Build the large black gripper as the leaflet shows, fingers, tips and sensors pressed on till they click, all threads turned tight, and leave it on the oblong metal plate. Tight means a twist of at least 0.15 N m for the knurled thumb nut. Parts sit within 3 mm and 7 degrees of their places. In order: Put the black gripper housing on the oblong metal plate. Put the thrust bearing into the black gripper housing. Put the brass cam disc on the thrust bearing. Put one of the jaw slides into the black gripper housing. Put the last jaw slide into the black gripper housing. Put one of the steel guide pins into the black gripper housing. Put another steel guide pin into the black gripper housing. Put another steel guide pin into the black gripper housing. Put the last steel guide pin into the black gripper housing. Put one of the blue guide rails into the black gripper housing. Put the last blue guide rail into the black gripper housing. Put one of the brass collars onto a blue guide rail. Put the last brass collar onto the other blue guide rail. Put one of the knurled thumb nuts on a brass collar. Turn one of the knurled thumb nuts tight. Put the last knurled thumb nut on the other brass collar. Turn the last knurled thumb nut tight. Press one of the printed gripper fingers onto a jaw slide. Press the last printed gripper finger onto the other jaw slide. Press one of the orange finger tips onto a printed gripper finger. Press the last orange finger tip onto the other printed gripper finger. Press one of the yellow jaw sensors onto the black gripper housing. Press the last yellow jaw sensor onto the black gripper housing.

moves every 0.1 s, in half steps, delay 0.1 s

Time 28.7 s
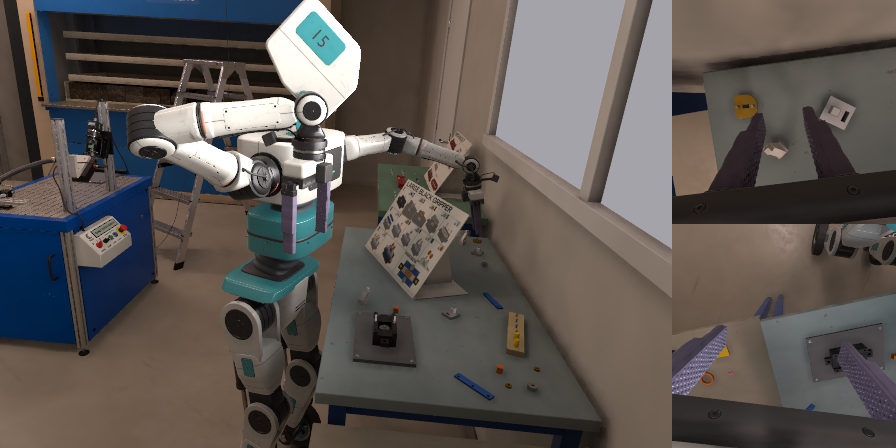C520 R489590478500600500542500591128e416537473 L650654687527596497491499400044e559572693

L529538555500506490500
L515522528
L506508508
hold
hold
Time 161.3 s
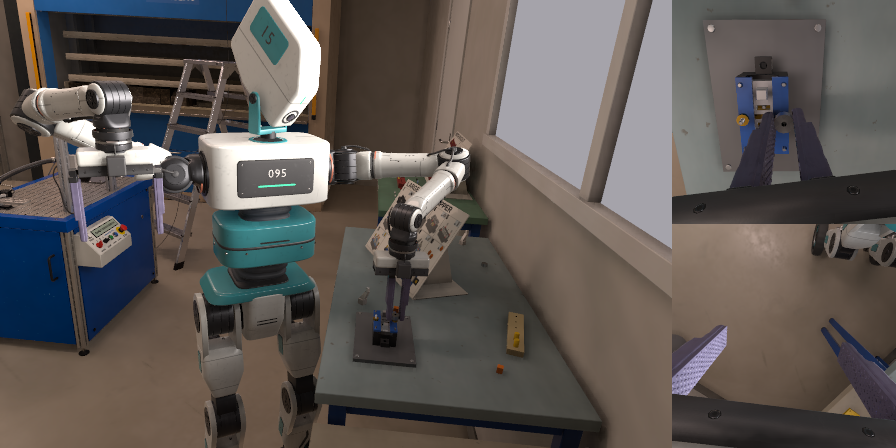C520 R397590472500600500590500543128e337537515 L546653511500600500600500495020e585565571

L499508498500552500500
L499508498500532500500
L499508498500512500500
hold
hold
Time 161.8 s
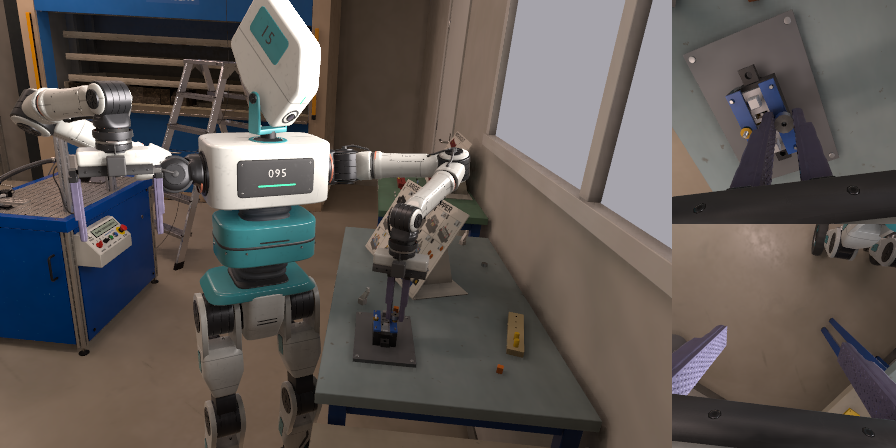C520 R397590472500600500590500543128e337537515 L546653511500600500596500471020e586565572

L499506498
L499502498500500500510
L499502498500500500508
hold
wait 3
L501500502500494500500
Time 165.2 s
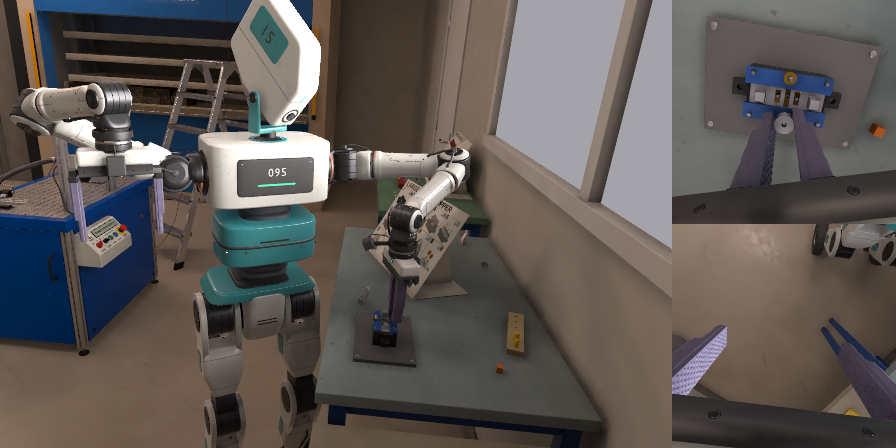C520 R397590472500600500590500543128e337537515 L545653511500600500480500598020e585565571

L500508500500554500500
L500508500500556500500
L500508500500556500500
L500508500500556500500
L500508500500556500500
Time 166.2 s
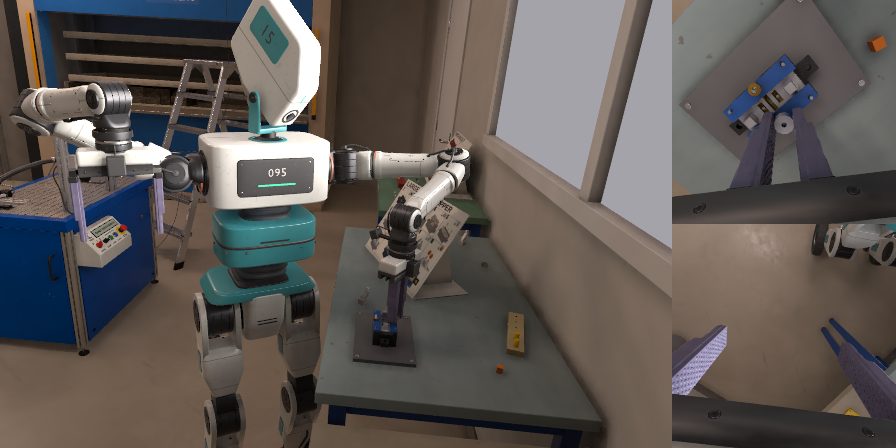C520 R397590472500600500590500543128e337537515 L545653511500600500563500577020e586565571

L500508500500518500500
L500508500500522500500e497498493
L500508500500536500500e497498493
L500508500500548500500e499500498
L500508500500554500500e499502498
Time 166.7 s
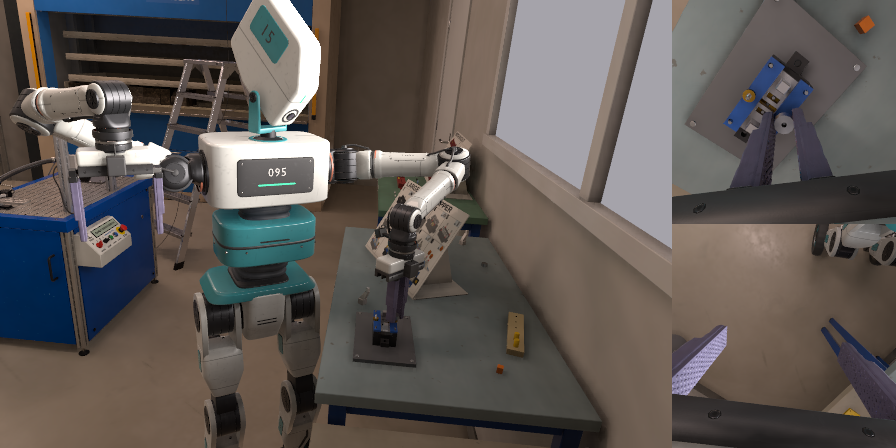C520 R397590472500600500590500543128e337537515 L545653511500600500581500559020e585565571

L499508498502556499500e500500497
L499508498502556499500
L499508498500556500500
L499508498501556502500
L499508498501556502500
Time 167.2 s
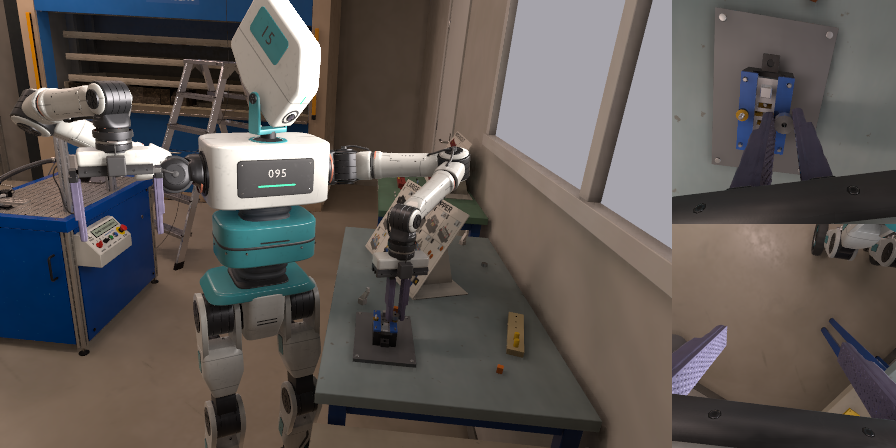C520 R397590472500600500590500543128e337537515 L546653511501600500600499505020e585565571

L499508498500556500500
L499508498500552500500
L499508498500532500500
Le499498496
hold
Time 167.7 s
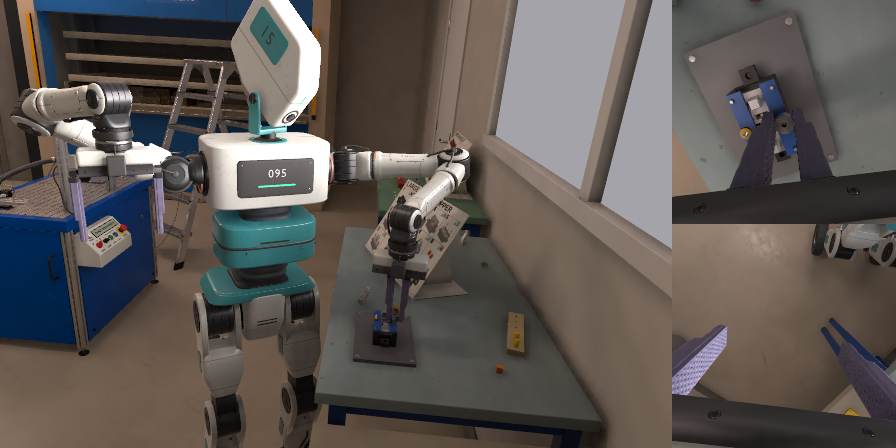C520 R397590472500600500590500543128e337537515 L546653511501600500596499471020e585565571

hold
L499506498
L499502498498502501510
L499502498498502501508
L499502498500500500500
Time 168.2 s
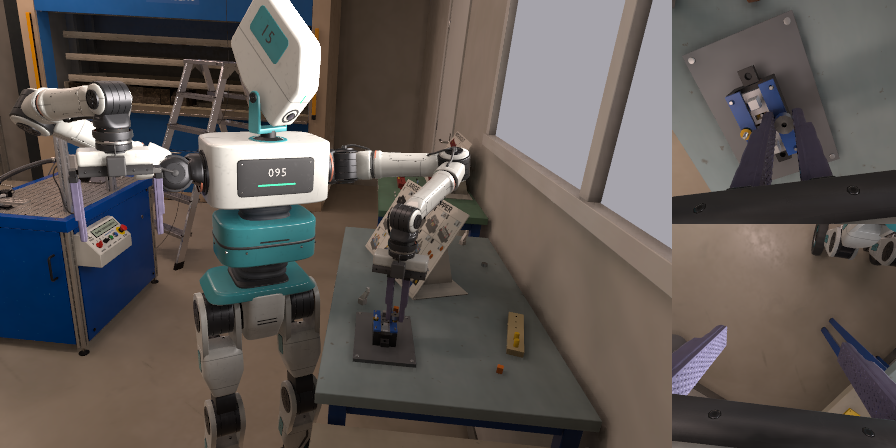C520 R397590472500600500590500543128e337537515 L546653511500600500595499470020e585565571

hold
hold
hold
L500500500500492500500
L500500500500454500500
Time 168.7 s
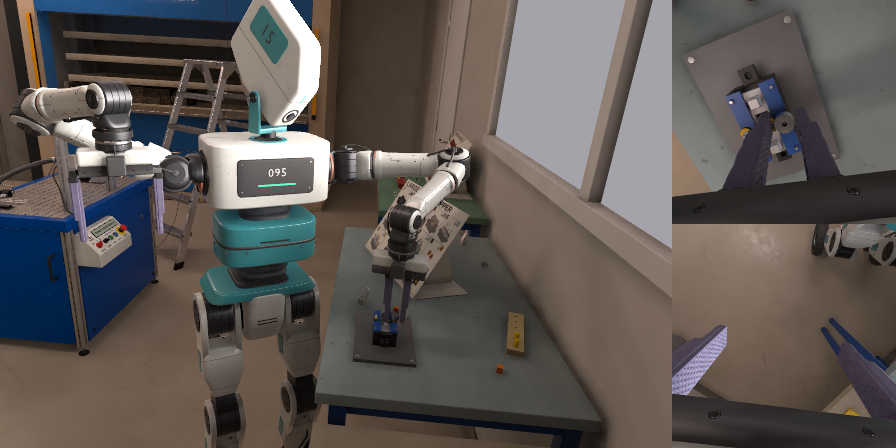C520 R397590472500600500590500543128e337537515 L545653511501600500596499471028e585565571

L500500500500412500500
L500500500500394500500e500496500
L500500500500390500500
L500500500500390500500
L500500500500390500500e501498502
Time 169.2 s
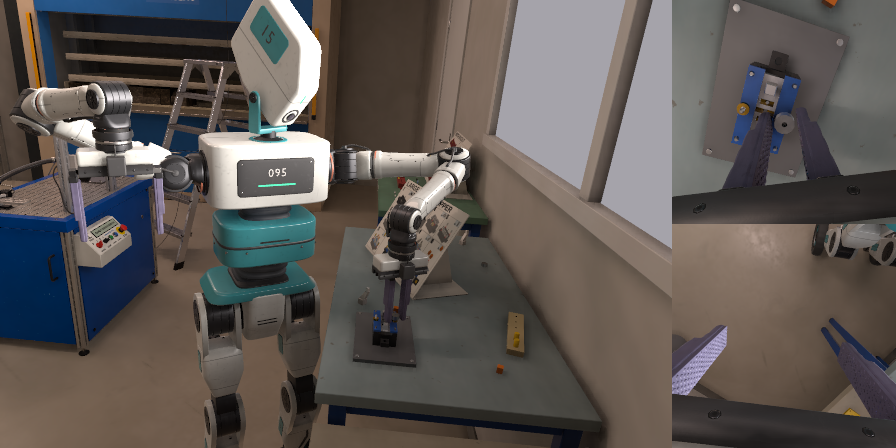C520 R397590472500600500590500543128e337537515 L545653511501600501584499554028e585565571

L500500500498390501500
L500500500498390501500
L500502500500390500500e500498500
L500500500500398500500
L500500500500436500500
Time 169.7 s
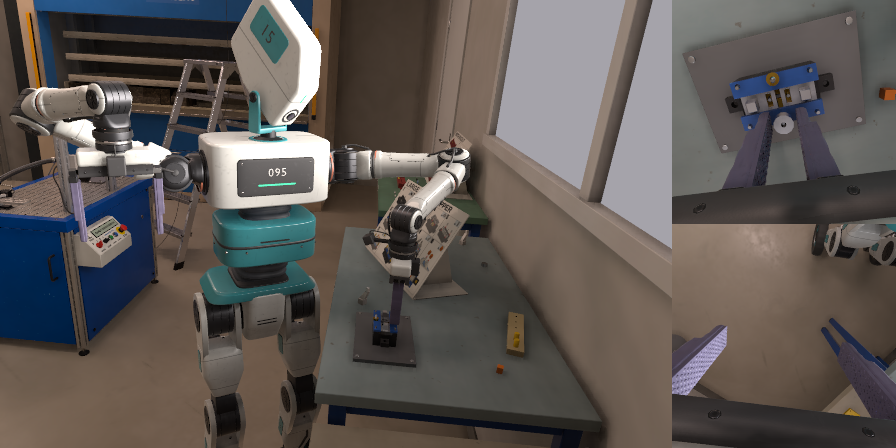C520 R397590472500600500590500543128e337537515 L546653511500600500496500600028e585565571

hold
L500500500
L499500498500500500472
hold
L500500500
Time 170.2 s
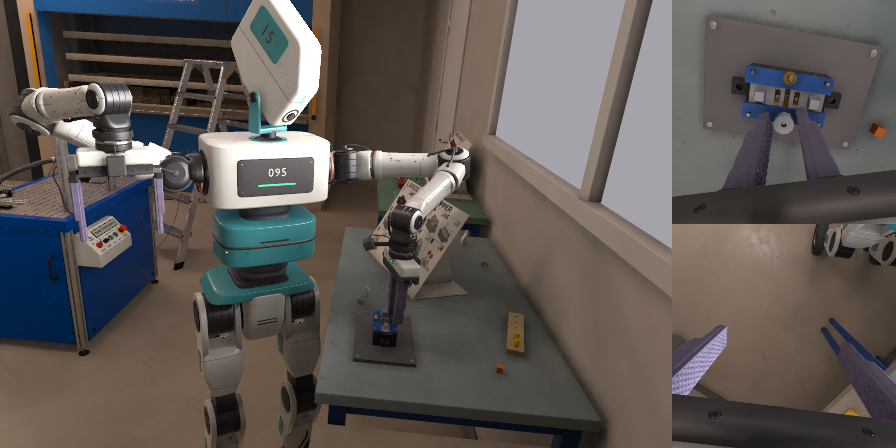C520 R397590472500600500590500543128e337537515 L545653511500600500477500597027e585565571

hold
hold
L500502500
L500504500
L500506500
L500508500
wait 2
L500508500500524500500
L500508500500548500500
L500508500500554500500
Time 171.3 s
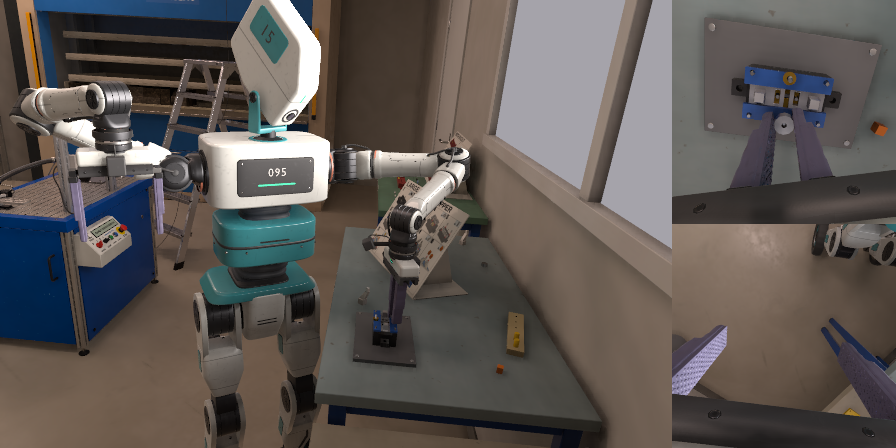C520 R397590472500600500590500543128e337537515 L545653511500600500489500599020e585565571

L500508500500556500500e500496500
L500508500500556500500
L500508500500554500500
L500508500500540500500
L500508500500526500500
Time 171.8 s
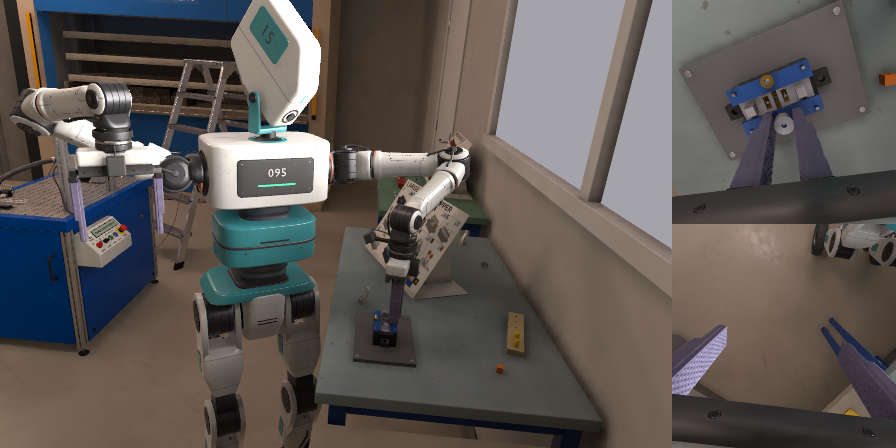C520 R397590472500600500590500543128e337537515 L545653511500600500538500592020e585565571

L500508500500520500500
L500508500500520500500
L500508500500520500500
L500508500500518500500
L500508500500518500500
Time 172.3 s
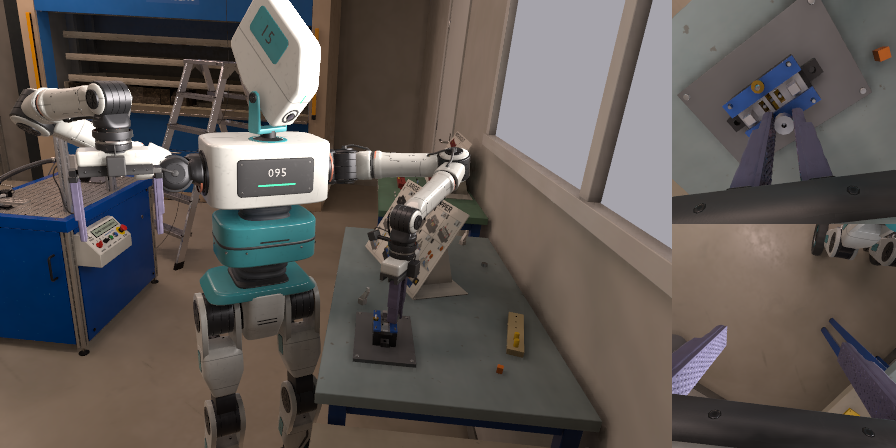C520 R397590472500600500590500543128e337537515 L545653511500600500555500583020e585565571

L500508500500518500500
L500508500500518500500
L500508500500520500500
L500508500500520500500
L500508500500522500500
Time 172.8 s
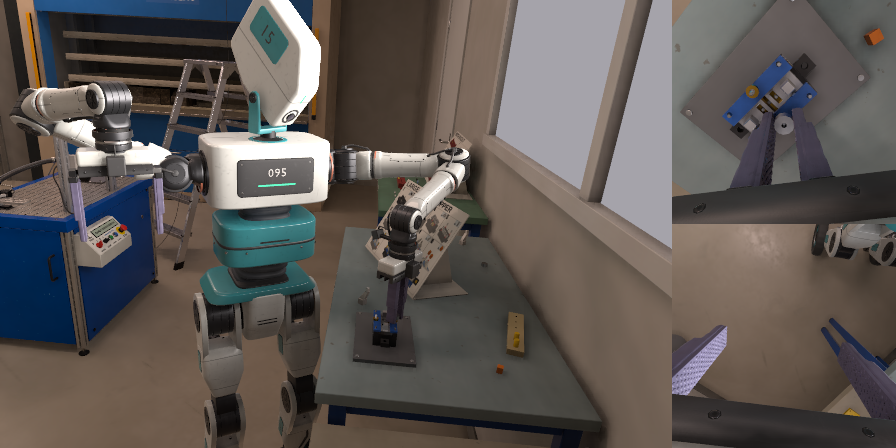C520 R397590472500600500590500543128e337537515 L545653511500600500569500573020e585565571

L500508500500534500500
L500508500500548500500e498498494
L500508500500554500500e497498493
L500508500500556500500e499498498
L500508500500556500500
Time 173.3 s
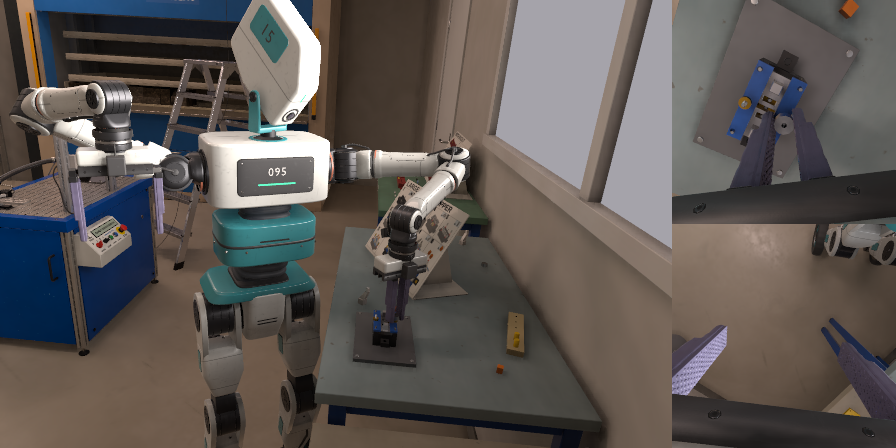C520 R397590472500600500590500543128e337537515 L545653511500600500591500541020e585565571

L500508500500554500500
L499508498500540500500
L499508498500526500500
L499508498500520500500
L499508498500520500500
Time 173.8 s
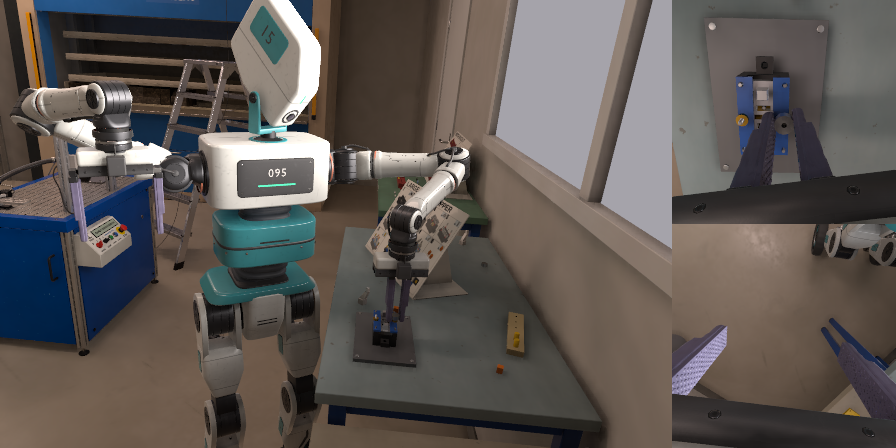C520 R397590472500600500590500543128e337537515 L546653511500600500600500505020e585565571

L499508498500520500500
L499508498500520500500
L499508498500534500500
L499508498500544500500
L499508498500532500500
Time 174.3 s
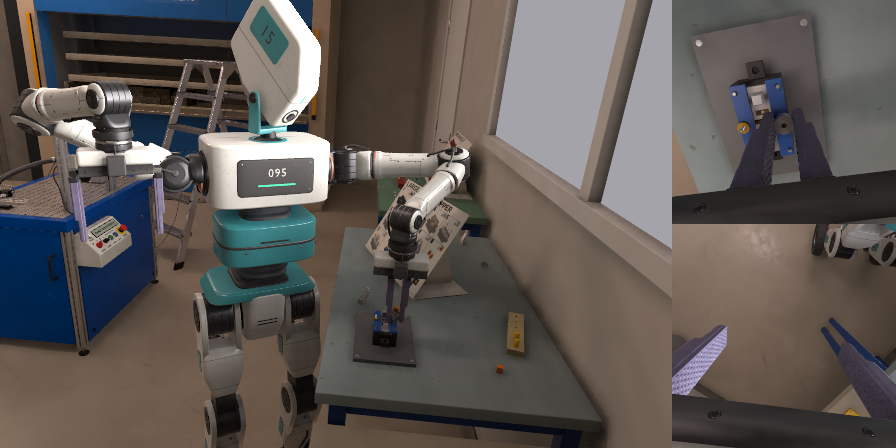C520 R397590472500600500590500543128e337537515 L546653511500600500598500480020e585565571

hold
hold
L499506498
L499502498500500500510
L499502498500500500508
hold
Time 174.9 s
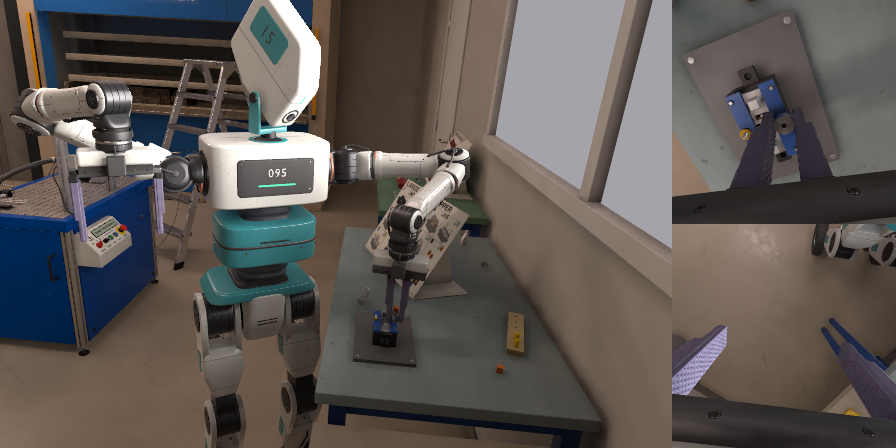C520 R397590472500600500590500543128e337537515 L546653511500600500596500471022e585565571

hold
L500500500500492500500
L500500500500454500500e500492500
L500500500500412500500
L500500500500394500500
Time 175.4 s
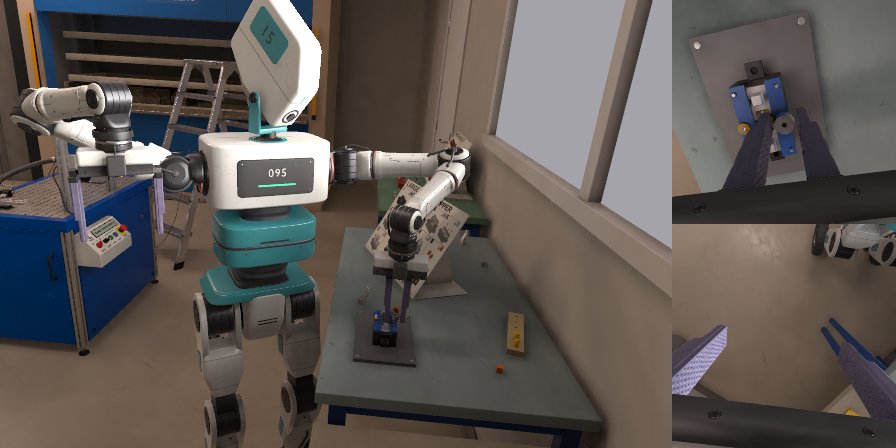C520 R397590472500600500590500543128e337537515 L545654511500600500600500505028e585565571

L501502502500390500500
L501500502500390500500e499496498
L500500500500390500500
L499500498500390500500
L500502500500390500500
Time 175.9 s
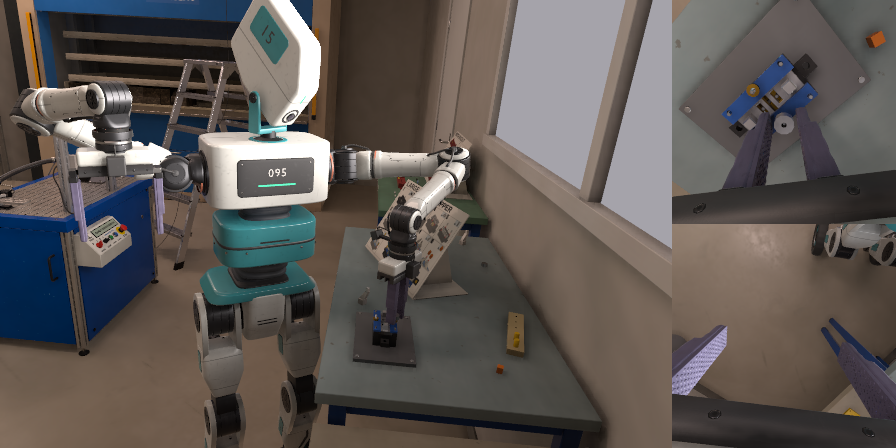C520 R397590472500600500590500543128e337537515 L545654511501600500546499589028e585565571

L500500500500390500500e500496500
L500500500498398501500
L500500500498438501500
L498500501500478500500
hold
